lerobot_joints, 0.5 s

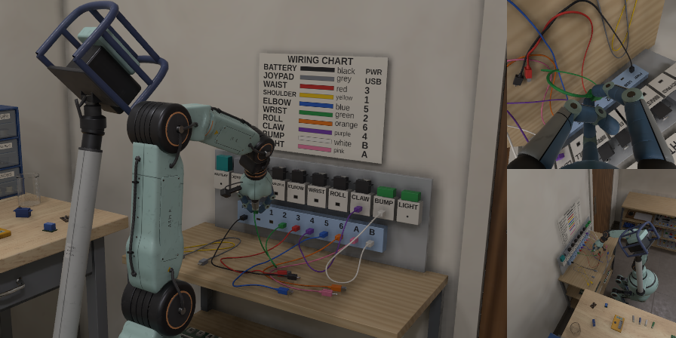R joints 3 -17 113 26 44 -46, 455 50 168, 47 26 -84, 75 39 54, 18, tips 0 28 101, 12 2 142, -11 2 142. Torso joints 48. Base. Camera -942 -800 652, 83 51 -22, 53 -85 1
{"j1.pos": 3.5, "j2.pos": -16.7, "j3.pos": 113.0, "j4.pos": 25.7, "j5.pos": 44.4, "j6.pos": -45.6, "grip.pos": 13, "thumb_x.pos": 0.0, "thumb_y.pos": 28.1, "thumb_z.pos": 100.7, "index_x.pos": 12.2, "index_y.pos": 2.3, "index_z.pos": 141.6, "middle_x.pos": -11.0, "middle_y.pos": 1.8, "middle_z.pos": 141.6, "t1.pos": 47.6, "forward.pos": 0.0, "left.pos": 0.0, "turn_left.pos": 0.0}

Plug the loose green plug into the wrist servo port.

{"j1.pos": 3.7, "j2.pos": -12.1, "j3.pos": 99.5, "j4.pos": 5.6, "j5.pos": 52.6, "j6.pos": -9.4, "grip.pos": 3, "thumb_x.pos": 0.0, "thumb_y.pos": 28.2, "thumb_z.pos": 100.6, "index_x.pos": -5.8, "index_y.pos": 1.1, "index_z.pos": 132.5, "middle_x.pos": 5.7, "middle_y.pos": -0.9, "middle_z.pos": 131.7, "t1.pos": 47.6, "forward.pos": 0.0, "left.pos": 0.0, "turn_left.pos": 0.0}
